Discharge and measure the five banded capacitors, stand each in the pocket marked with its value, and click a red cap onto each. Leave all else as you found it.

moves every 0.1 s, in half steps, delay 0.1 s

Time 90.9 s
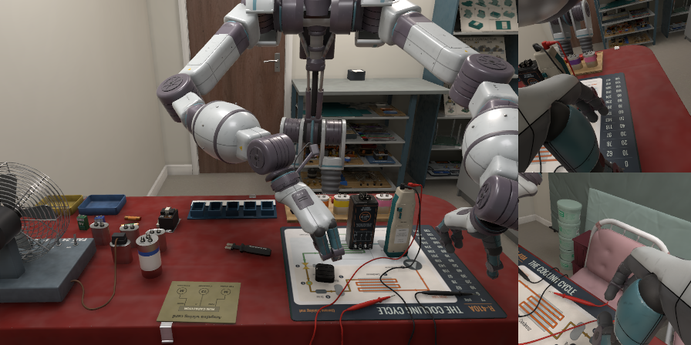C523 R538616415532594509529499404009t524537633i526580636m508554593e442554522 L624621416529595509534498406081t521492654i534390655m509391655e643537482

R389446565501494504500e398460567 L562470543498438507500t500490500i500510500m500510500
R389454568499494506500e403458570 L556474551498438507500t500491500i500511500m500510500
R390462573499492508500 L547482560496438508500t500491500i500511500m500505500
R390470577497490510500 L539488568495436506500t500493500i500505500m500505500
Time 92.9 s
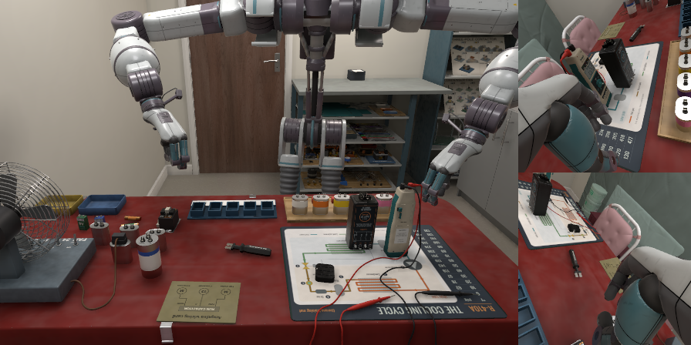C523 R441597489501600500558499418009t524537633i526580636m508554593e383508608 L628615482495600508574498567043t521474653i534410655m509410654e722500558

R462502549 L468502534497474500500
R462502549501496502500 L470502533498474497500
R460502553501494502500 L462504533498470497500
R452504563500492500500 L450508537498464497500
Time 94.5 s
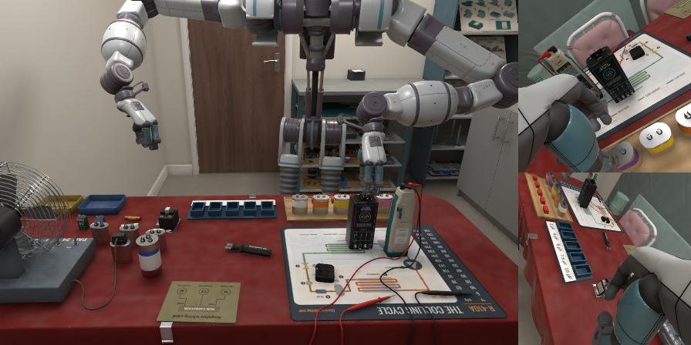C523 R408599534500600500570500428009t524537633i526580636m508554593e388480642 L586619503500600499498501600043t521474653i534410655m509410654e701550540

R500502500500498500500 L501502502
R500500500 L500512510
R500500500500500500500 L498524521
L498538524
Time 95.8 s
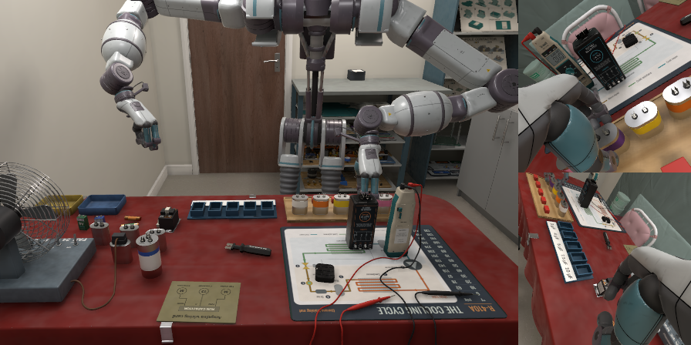C523 R408600534500600500570500429009t524537633i526580636m508554593e388480642 L586631507500600499499501600043t521474653i534410655m509409654e699554543

Li500505500m500504500
Lt500496500i500505500m500504500
Lt500496500i500505500m500504500
Lt500496500i500506500m500504500
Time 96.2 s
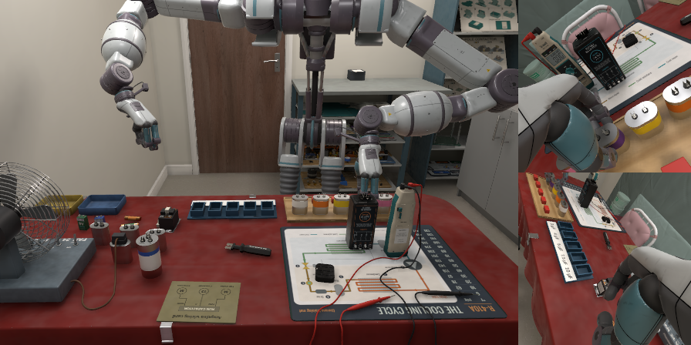C523 R408600534500600500570500429009t524537633i526580636m508554593e388480642 L586631507500600500499500600032t522468653i534416655m509415654e699554543

Lt500501500i500501500m500504500
Lm500504500
Lt500495499i499504499m500501500
Lt502480495i499511497m500506497
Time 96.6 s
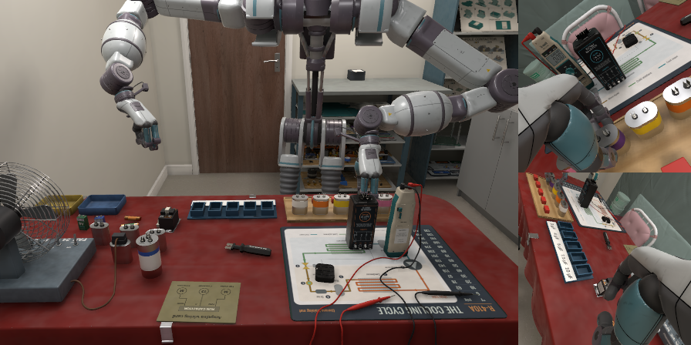C523 R408600534500600500570500429009t524537633i526580636m508554593e388480642 L586631507500600499499501600030t521469653i534418655m509419654e699554543

Lt503469490i498516495m500511495
Lt504465488i497518494m499515494
L501490494i497519494
L501472482m499515494
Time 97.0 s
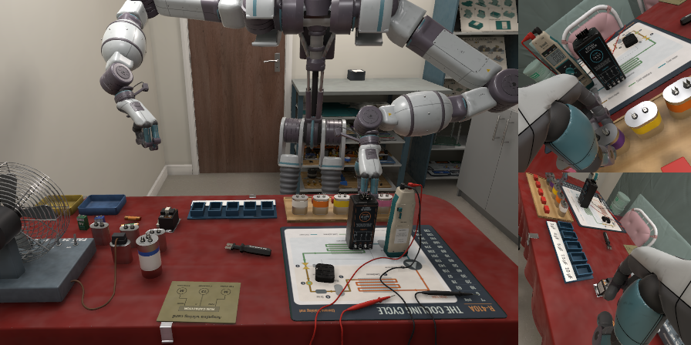C523 R408600534500600500570500429009t524537633i526580636m508554593e388480642 L586631507500600500499500600025t521465653i533419655m509419654e699554543

L500448463
L499426448
R500500500 L485418444500508500500
L456424455500526500500e490476453
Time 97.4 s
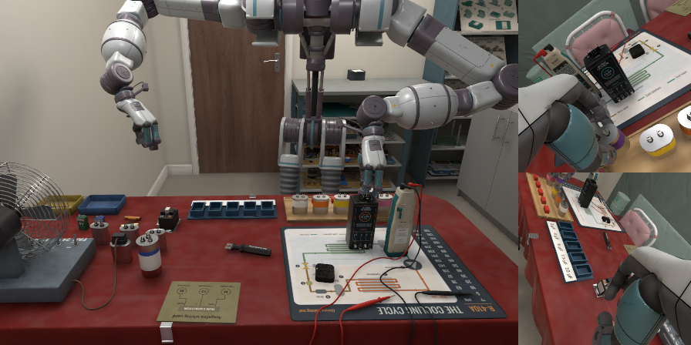C523 R408600534500600500570500429009t524537633i526580636m508554593e388480642 L586619499500600499499501600025t521465653i534420655m509419654e700551540

L426446475500544500500e476492448
L404472499500556500500e464510449
L395492516501560502500e456522455
L391498524501562502500e451524452
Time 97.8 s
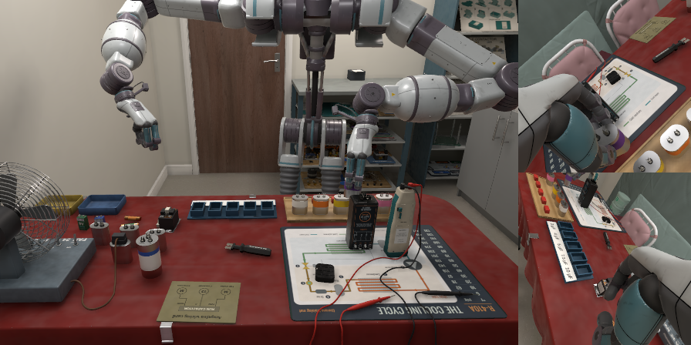C523 R408600534500600500570500429009t524537633i526580636m508554593e388480642 L571610496501600500530500595025t521465653i534420655m509419654e695549530

L391500524500564503500e446520448
Re501506504 L391500524500564503500e442516443
L391500521501564502500e436512438
L390498523501564502500e428506434
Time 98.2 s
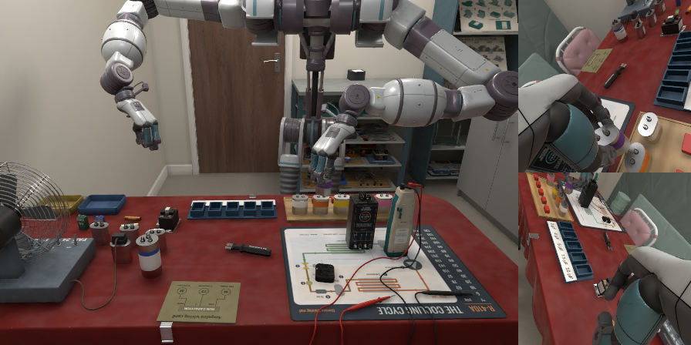C523 R408600534500600500570500429009t524537633i526580636m508554593e388480642 L549610501501600499568500574025t521465653i534420655m509419654e684554519

L390500523502564503500e423502430
L391500524502564503500e416496428
L391502524502564503500e408490424
L390502523501562502500e398482424
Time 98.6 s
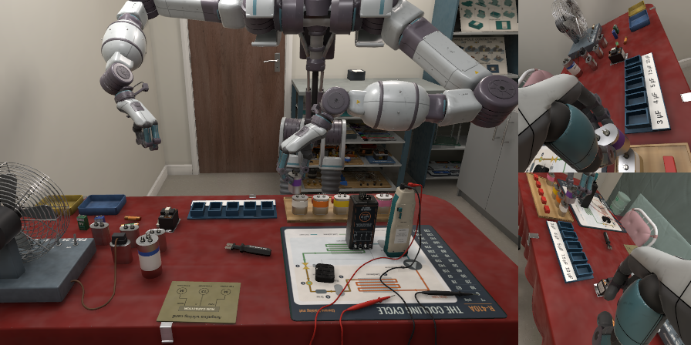C523 R408600534500600500570500429009t524537633i526580636m508554593e388481643 L527610505501600499593500537025t521465653i534420655m509419654e668554505

L403518520501554502500e406488438
L429546516501540502500e429502466
L461568512501524502500e458518491
L486564505
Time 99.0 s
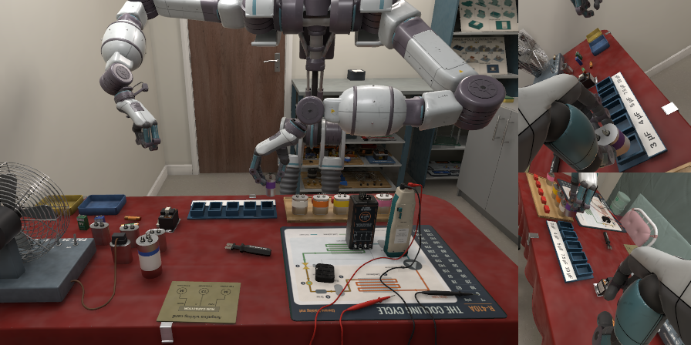C523 R408600534500600500570500429009t524537633i526580636m508554593e388481643 L510616509501600499600499504025t521465653i534420655m509419654e649552493

L498544501
L501522502501500502500
L500506500
hold
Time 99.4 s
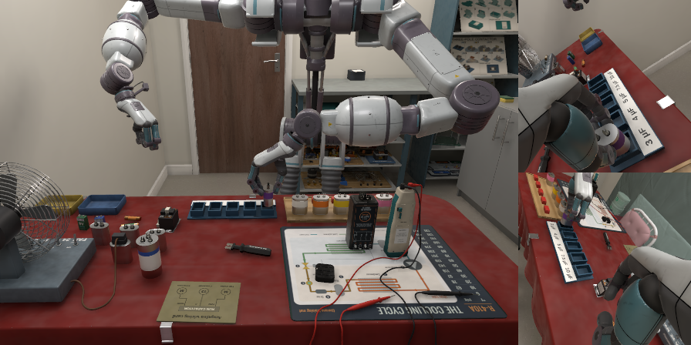C523 R408600534500600500570500429009t524537633i526580636m508554593e388481643 L509624509500600500600500502025t521465653i534420655m509419654e647556494

hold
L500500500
L499504498501496502500t506466488
L496508498503490500500
